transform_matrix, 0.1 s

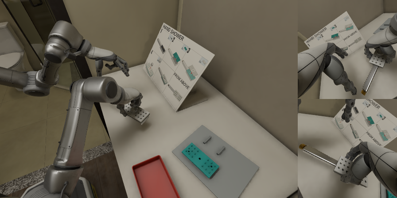R 657 -57 77, -2 6 -100, 95 33 0, 52, tips 13 17 134, 26 85 136, 7 85 135, -11 47 60. L 652 69 173, 6 -11 -99, -98 19 -8, 104, tips 9 10 133, 26 -112 135, 6 -113 135, -11 -43 79. Base. Camera 521 -482 565, 34 62 -71, 85 -52 -5
right matrix: -0.324 0.946 -0.023 0.657 0.944 0.325 0.063 -0.057 0.067 -0.001 -0.998 0.077; gripper: 0.052; thumb: 0.013 0.017 0.134; index: 0.026 0.085 0.136; middle: 0.007 0.085 0.135; ring: -0.011 0.047 0.060
left matrix: -0.200 -0.978 0.059 0.652 -0.975 0.193 -0.110 0.069 0.096 -0.080 -0.992 0.173; gripper: 0.104; thumb: 0.009 0.010 0.133; index: 0.026 -0.112 0.135; middle: 0.006 -0.113 0.135; ring: -0.011 -0.043 0.079
base: 0.000 0.000 0.000

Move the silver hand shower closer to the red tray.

right matrix: -0.324 0.946 -0.024 0.657 0.944 0.325 0.063 -0.057 0.068 -0.002 -0.998 0.079; gripper: 0.037; thumb: 0.016 0.054 0.124; index: 0.024 0.066 0.132; middle: 0.005 0.066 0.130
left matrix: -0.200 -0.978 0.060 0.652 -0.975 0.193 -0.110 0.068 0.096 -0.080 -0.992 0.173; ring: -0.011 -0.043 0.073
